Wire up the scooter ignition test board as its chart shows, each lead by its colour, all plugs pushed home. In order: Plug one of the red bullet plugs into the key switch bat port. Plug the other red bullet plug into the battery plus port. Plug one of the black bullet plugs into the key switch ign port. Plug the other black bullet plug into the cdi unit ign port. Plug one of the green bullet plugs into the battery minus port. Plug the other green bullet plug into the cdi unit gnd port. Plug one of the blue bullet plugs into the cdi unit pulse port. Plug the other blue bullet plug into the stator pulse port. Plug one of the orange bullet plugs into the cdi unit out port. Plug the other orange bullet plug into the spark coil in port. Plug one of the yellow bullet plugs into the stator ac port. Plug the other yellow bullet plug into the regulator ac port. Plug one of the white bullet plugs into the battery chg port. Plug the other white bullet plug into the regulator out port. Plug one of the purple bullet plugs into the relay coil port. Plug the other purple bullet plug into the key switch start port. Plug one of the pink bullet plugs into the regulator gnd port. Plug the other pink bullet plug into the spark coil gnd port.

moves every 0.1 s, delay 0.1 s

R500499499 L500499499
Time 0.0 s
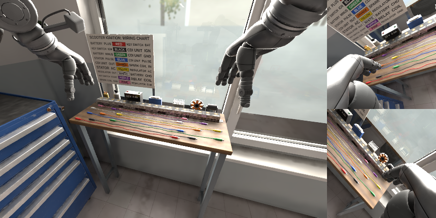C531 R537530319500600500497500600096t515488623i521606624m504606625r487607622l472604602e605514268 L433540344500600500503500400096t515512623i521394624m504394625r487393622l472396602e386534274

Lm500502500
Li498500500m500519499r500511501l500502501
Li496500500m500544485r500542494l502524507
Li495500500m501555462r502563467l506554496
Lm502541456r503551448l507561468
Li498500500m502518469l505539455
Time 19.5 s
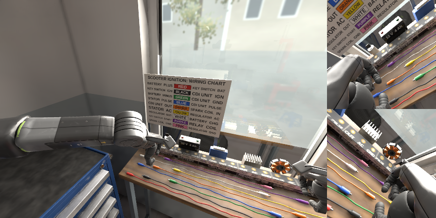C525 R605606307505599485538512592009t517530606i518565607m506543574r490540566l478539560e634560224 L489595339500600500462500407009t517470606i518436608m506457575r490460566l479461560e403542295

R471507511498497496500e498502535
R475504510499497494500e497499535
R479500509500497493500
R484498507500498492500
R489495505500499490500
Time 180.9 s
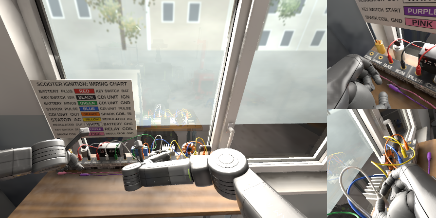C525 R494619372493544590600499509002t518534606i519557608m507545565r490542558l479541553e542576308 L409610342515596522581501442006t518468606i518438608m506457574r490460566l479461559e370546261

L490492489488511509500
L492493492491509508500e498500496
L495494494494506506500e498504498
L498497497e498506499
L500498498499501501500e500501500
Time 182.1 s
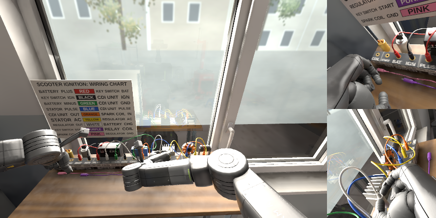C525 R494619372493544590600499509002t518534606i519557608m507545565r490542558l479541553e542576308 L405608338506600506573500431006t518468606i518438608m506457574r490460566l479461559e369545259

R502504499500500499500e500511498
R502504499501500499500
R502504500
R501504499
R501504499
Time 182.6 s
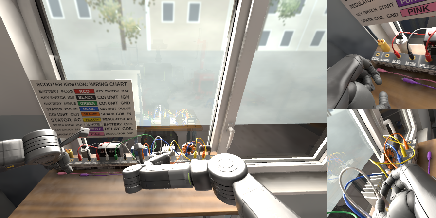C525 R494621372494543590600497509002t518534606i519557608m507545565r490542558l479541553e542580307 L405608338506600506573500431006t518468606i518438608m506457574r490460566l479461559e369545259

Rt499504498i500495498
Rt499505498m500500499r500500499l500501499
R500501499t499506497i501494497
Ri501493497
Rt500507496m500500499r500501499l500500499
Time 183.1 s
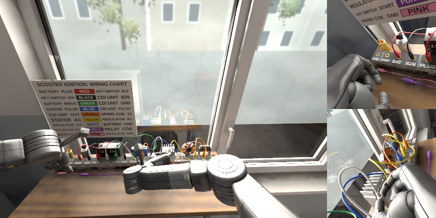C525 R494622373494543590600497509001t519535606i518557608m507545564r490542557l478541552e542580307 L405608338506600506573500431006t518468606i518438608m506457574r490460566l479461559e369545259

Rt500512493i502488493
Rt501518490i504483489
R500501498i502483489
Rt501519489
R501503497i503483488
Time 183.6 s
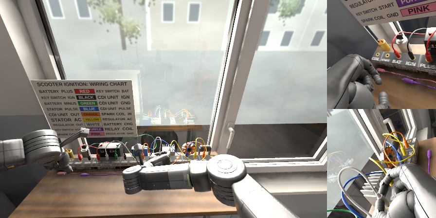C525 R494622372494543590600497509000t518535606i520556608m507545563r490543556l478541551e542580307 L405608338506600506573500431006t518468606i518438608m506457574r490460566l479461559e369545259

R500504497t502519489i504482488
R499506497
R498507497
R499507497
R499508497
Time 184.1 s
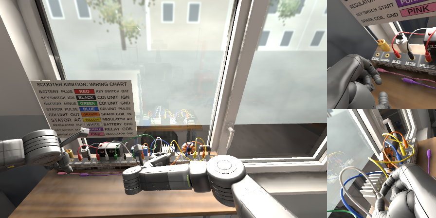C525 R494623372494543590600497508000t519535606i518556609m507545563r490543556l478541551e541581307 L405608338506600506573500431006t518468606i518438608m506457574r490460566l479461559e369545259

R498508497
R498509497
R498510497
R498507497
R498508497
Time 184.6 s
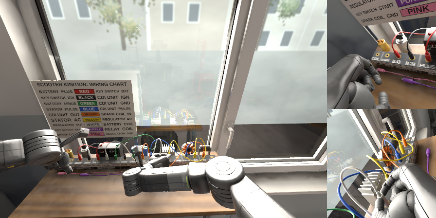C525 R494624372494542590600496508000t520536606i518556609m507545563r490543556l478541551e540582307 L405608339506600506573500431006t518468606i518438608m506457574r490460566l479461559e369545259

hold
hold
R498507497t500517490i504484488 L501500501500498500500t500495500i501505500
R499505498t499509495i502492494m500499505r500498504l501498502 L501501502501496499500
R499503498t498499500i500502498m499501507r500496505l501498505 L501503504502494499500i501505500
R501500498500500500500t498496500i500505499m499499510r500498505l501498508 L500505505502491498500i500502500
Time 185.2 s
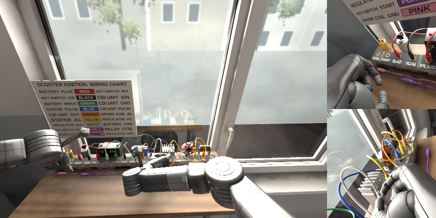C525 R493624372494543590600496508000t520536606i519558608m507544566r490542558l479540552e540582307 L405608339507600507575500434000t518464606i519442608m506457574r490460566l479461559e369546260

R502497495t498495501i499505499r500499504 L501505505503489498500
R503494492t499500501i500499500m500499504r500500506 L501505505503489498500t500503499i500501499
R504491485t500504499i501495499m501500500r500500503l500501500 L502505504504489498500t500500498i501504498m500500499r500500499l500500499
R506490480t500508497i501491497m500500497r500501498l500500498 L501505504504489498500t500502500i500501500m500500501r500500501l500500501
R515490479496501500500t500502500i500497500m500500501r500501501l500500501e515486505 L501506505504489498500t500498499i500502499m500500499r500500499l500500499
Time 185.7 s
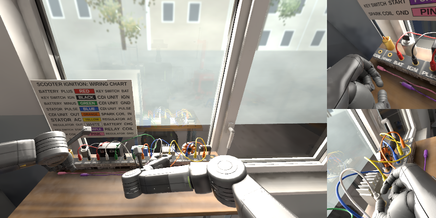C525 R494622368494543590600496509000t518536606i519558607m506543573r490540565l479539559e543580307 L405612342508599514586500449000t518464605i519445607m506457574r490460565l479461559e372546264

R526490481491501500500t500499501m500500501r500500501l500500501e524475507 L501506505503489498500t500495498i500504498m500500497r500500497l500500498
R540488485487501499500t500501500i500499500m500500499r499500500l500500499e535462507 L502507505503489499500t500500501i500499500m500500501r499500500l500500501
R550488487483501499500t500499501i500501501m500500501r500500501l500500501e541453505 L501507504504488499500t500500502m500500502r500500501l500500501
R555488488481501499500t500500499i500498500m500500501r500500501l501500500e542447501 L501509504504488499500i499496502r500500502
R555490488481501500500t500499501i500501501l500500501e543447495 L501510503504489499500
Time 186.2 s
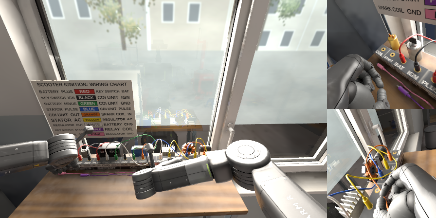C525 R509619360495557582600497508000t518538605i519556607m506543572r490540564l479539558e556567310 L405615345508597521594500465000t518463606i519445607m506457574r490460565l479461559e374547269

R552493489480501500500e539456491 L501510503504489499500
R548498490480501499500e538472489 L501511502504489499500
R541507491479501499500e534489490 L501512502504489499500
R536513493479501499500 L501512502504489500500
R531516495481501500500 L501511502504489500500
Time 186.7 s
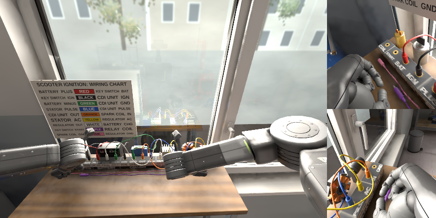C525 R534619354497583556600499508000t518537606i519556608m506543574r490540566l478539559e579549305 L405622347505595529599500485000t518463607i518443608m506457575r490460566l479461559e378551275

R528516495482501500500 L501510502503490500500
R521513495486501500500 L501507501503492500500
R514508496491500499500 L501505500502494500500
R507504497496500499500
hold
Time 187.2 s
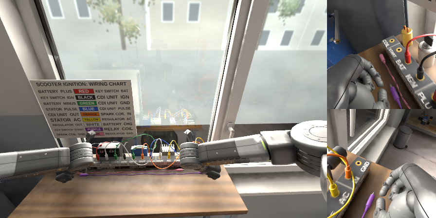C525 R544626351497593536600500507000t518537606i519556608m506543574r490540566l478539559e585550303 L404626348500594534600500499000t518463607i518443608m506457575r490460566l479461559e380553278

hold
hold
R501503506 L501503505
R501508513 L501508511
R501512517499500501500 L502512516
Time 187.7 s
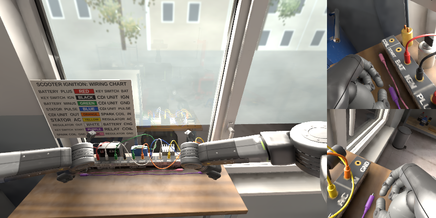C525 R545628354498594535600500507000t518537606i519556608m506543574r490540566l478539559e584552304 L404628350500594534600500500000t518463607i518443608m506457575r490460566l479461559e382554280

R500513517 L502513517
R500513511 L502513511
R501514504 L501513504
R501512500 L501512499
R501510498 L500510498
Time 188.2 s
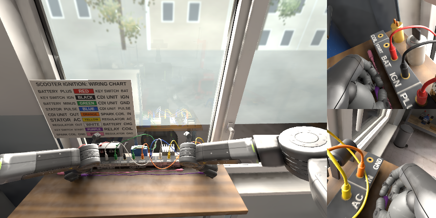C525 R545634358497594534600501507000t518537606i519556608m506543574r490540566l478539559e581556304 L405634355500594534600500500000t518463607i518443608m506457575r490460566l479461559e385557283

R500506495 L500505495
R501502490 L501501490
R501499483 L501499482
R502498477 L501499476
R502498474t499500500 L501498472
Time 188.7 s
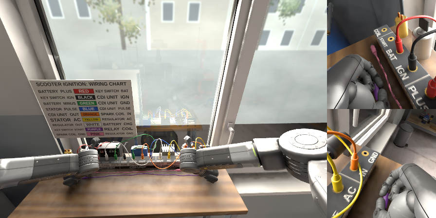C525 R545637354497594534600501507000t518537606i519556608m506543574r490540566l478539559e582557304 L405637350500594534600500500000t518463606i518443608m506457575r490460566l479461559e384558282

R502497474t499497500i499503500 L502497472t500503500i500497500
R501493479499499500500t500492501i499508500 L501493476499501500500t499508501i499492500e491494489
R501488487499498500500t500492502 L501489483499502500500
R501486494497494499500t500494501 L501486492497505500500t500505501
R501488498494490499500t500498499 L501487497495509501500t500502499
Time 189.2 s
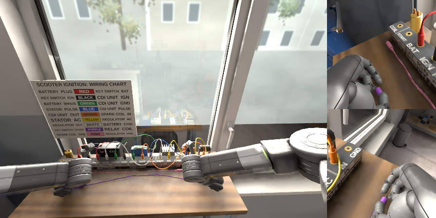C525 R545633344496595532599500511009t517530608i518564608m506543574r490540566l478539559e587554302 L405633339501595533600500496009t517470607i518436608m506457575r490460566l479461559e378556276

R500491500492486498500 L501489500493513501500
R500493500492483498500 L501492499492516502500t500500499
R500495500491482497500 L501494499491518502500
R500495499491482497500 L501495499491519503500
R500495499492482496500e502489497 L501495500491519503500
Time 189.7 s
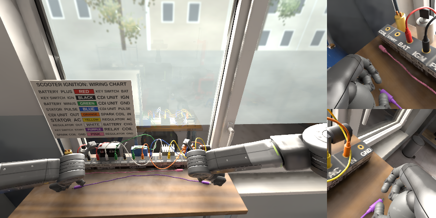C525 R545630344494598518594500535010t517529606i518564608m506543574r490540566l478539559e590551301 L406630339505598520596501472010t517471606i518435608m506457575r490460566l479461559e376553273

R500495499492482496500 L501495500491518504500
R500495500492482495500 L501494500492518505500
R500495500492482494500 L502494500492519505500e497500495
R500495500493482494500 L502495499492519506500e496502495
R499496499494482494500 L501496499493518506500e498499498
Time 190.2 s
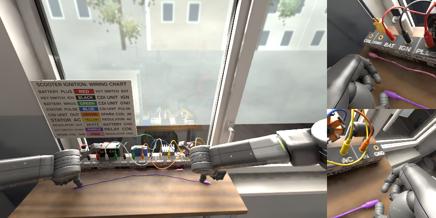C525 R545628344500600501576499565010t517529606i518564608m506543574r490540566l478539559e591545299 L406628339500600502580501440009t517470606i518435608m506457575r490460566l479461559e374552270

R500498499494482493500 L501497499494518507500e500497499
R500498500494482493500 L502497500494518507500
R500498500495482492500 L502497500494518507500
R499499500495482492500 L502499500494519508500
R499499500496482492500 L502499500495519508500e498504499
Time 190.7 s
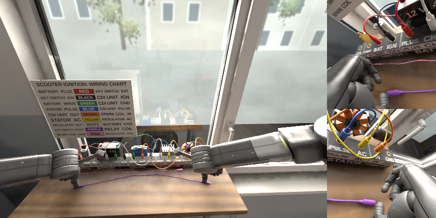C525 R545628343512599494555498584010t517529606i518564608m506543574r490540566l478539559e590543299 L406627339488599494560502420009t517470606i518435608m506457575r490460566l479461559e374550269

R499499500497482492500 L502500500496519509500
R500501499497482491500e500504501 L501500499496518509500
R500499500497482491500 L501499500497518509500e499499499
R500500500498483491500 L502499500498518509500
R500501499499483491500 L502501499498518509500
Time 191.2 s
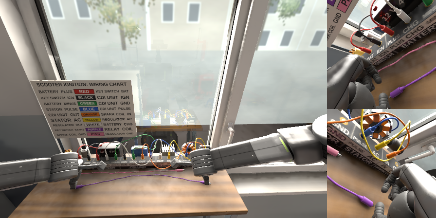C525 R545627344531595495523498597010t517529606i518564608m506543574r490540566l478539559e590542299 L405628339469595494528503404009t517470606i518435608m506457575r490460566l479461559e373551269

R498499499499483491500e499499501 L502499500499518509500e496505497
R499500499500484492500e503506500 L502499500499516508500e496509495
R500500500500488494500 L502499499500512506500
R501500500500492496500e506506499 L501499499500508505500
R501499500500496498500 L501499499500504503500
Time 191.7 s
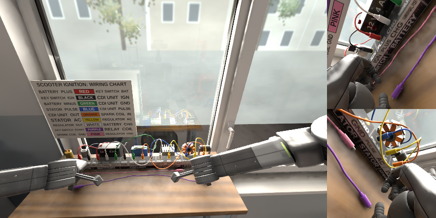C525 R545628344543590503500497600010t517529606i518564608m506543574r490540566l478539559e590543299 L406628340457590501504503400009t517470606i518435608m506457575r490460566l479461559e372553267

hold
R500499499
hold
hold
hold
R501501499501502500500 L501500500500498500500
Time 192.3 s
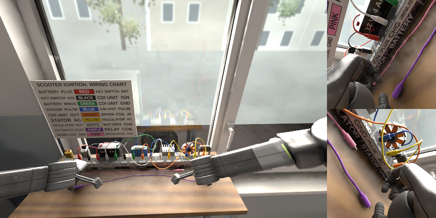C525 R545628344543590504498497600010t517529606i518564608m506543574r490540566l478539559e591544299 L406628340456590502502503400009t517470606i518435608m506457575r490460566l479461559e372553267

R500503499501505500500 L501502499500495500500
R499507498500510500500 L502506499501490500500
R498510498500513500500 L503509499501486500500
R498512498500513500500 L504512499500486500500
R498512498500511500500 L503512499500488500500
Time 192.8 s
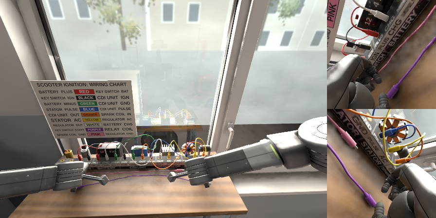C525 R544631344544590498512497599010t517529606i518564608m506543574r490540566l478539559e587547301 L406631340456590496517504402009t517470606i518435608m506457575r490460566l479461559e374554271

R499512498500507500500 L502511498500492500500
R500512498500504500500t500502500i500497500 L501511498t500497500i500503500
R501510499t500505500i500495500 L501510498t500495500i501505500
R501508499 L501508499i501505500
R501505499i501495500 L501505500i501505500
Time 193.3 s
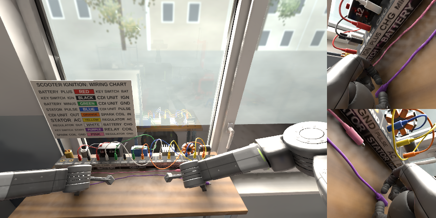C525 R544638343543590494521497598004t518533606i518560608m506543574r490540566l478539559e583552304 L407638339457590492526504404003t517467606i518439608m506457574r490460566l479461559e378558276

Rt500502500i501495500 Li500505500
R500502499 Li500505500
R500502499t500499500i500499500 L501502498t500501499i500501499
Rt500502498i500497498m500500498r500500498l501500499 Lt501498498i501503498m500500498r500500498l500500498
Rt501505497i501495497m500500497r500500497l501500497 Lt501494497i501505497m500500497r500500497l501500497
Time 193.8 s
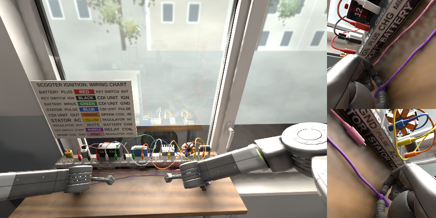C525 R544638344543590494521496598002t517534606i519558607m506543574r490540566l478539559e582553304 L407638340457590492526504404002t517466606i518442607m506457574r490460566l479461559e378558277

Rt501506497m500500497 Lm500500497
Rt501507497i501493497m500500497r500500497l501500497 Lt501494498i501507498m500500497r500500497l501499497
Rm500500497r500500497 Lm500500497r500500497
Rm500500497l500500498 Lt501494497m500500497l500500498
Rm500500497r500500497l500500498 Lt501493497i501508497m500500497r500500497l500500498
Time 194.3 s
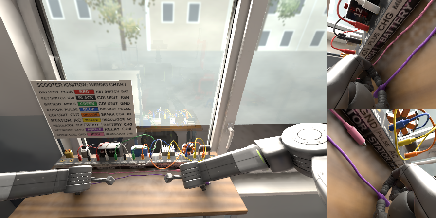C525 R544638344543590494521496598001t517535605i519557607m507543568r491540561l479539555e582553304 L407638340457590492526504404001t517465606i519443607m507456569r490460561l479460555e378558277

hold
Rm500500497r500501497l500501498 Lm500500497r500499497l500499498
R500499498 L501499498
R499494498 L501495498m500500497l500499498
R499486498m500501498r499501499l500501499 L503486498r500499499
R498477499t501504498i501495498r499501499 L505475499500499500500t501494497i501506497m500499498l500499499
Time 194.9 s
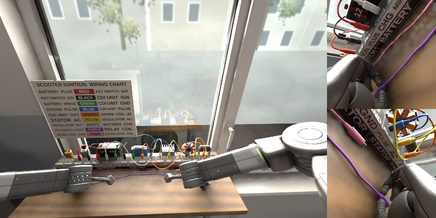C525 R543637343543590494521497598001t517535606i518557607m507543565r491541557l479540552e582552304 L407637339457590492526503404001t517466606i518443608m507456564r490459557l478459552e378557276

R500470496t501502499i501497499m500501499l500501499 L510468499t501496498i501504498r499499499
R506467493501502501500r500501500 L517465499500498499500t501497499i501503498m500499500r499499500
R516466487501504503500m500500501 L527464500500496497500t500497499m500500501l500500501
R526466481500506505500r500501501l500500501 L536464501501493496500
R535466476500508505500 L543463501501492495500m500500501r500500501
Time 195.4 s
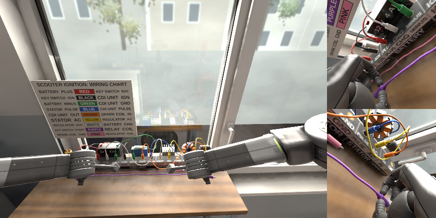C525 R547622340541591493524496597002t518534606i519557608m507545564r490542557l478541551e588544300 L415622339460591490530503405001t518466606i519443608m507455564r490458557l478458552e380552277

R538466474500509506500t500503499i500496498 L546463500501492494500i500504498
R539465473501509506500t500504499r500500499l501500500 L547462501501491494500i500503498m500500501
R538465472501509506500t500505498i500495497m500500499l501500499 L546462501501491494500e532479521
R537467473500509505500i501494497 L545463501501491495500l501501501
R535468474500508505500t500506497r500501499l500500499 L542465500501492495500
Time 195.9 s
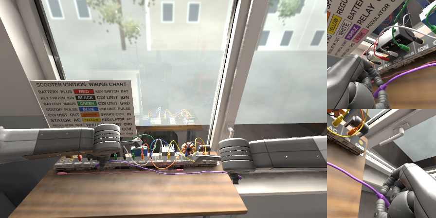C525 R566604326528595489540499592001t518535606i518557608m507544563r490542557l479541552e613537278 L440601340472595487546501411001t517466606i518443608m507456565r490458558l478459552e395541289

R530472479501507504500t501507497i502493497 L536471500501494495500e529479511
R522479484501505503500t501508496i502492496 L526478500501495496500e524478506
R512488490500503502500 L514487500501497498500
Rt500505498i500494497m500501499
Rt500503499i499496498m500501500 L499499500
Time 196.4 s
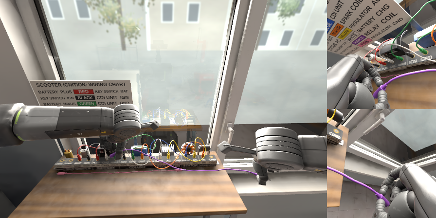C525 R575595319522597488547500588001t518535606i519557608m507545563r490543556l478541551e622539265 L452592340478597486552500415001t517466606i518443608m507456565r490458558l478459553e404533293

Rm500500501l500500501
Rr500499501 L499499499
Rm500499502
hold
R499498498
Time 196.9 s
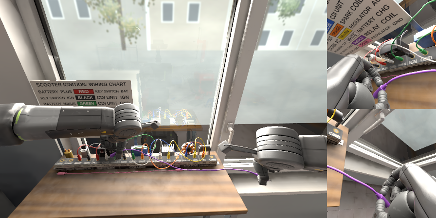C525 R575595319522597488547500588001t518534606i518557608m507544565r490542557l478541552e622539265 L452592340478597486552500415001t517466606i518443608m507456565r490458558l478459553e404533293

R498498498 L498499499
hold
L498499498
hold
hold
L499499499 B500501501
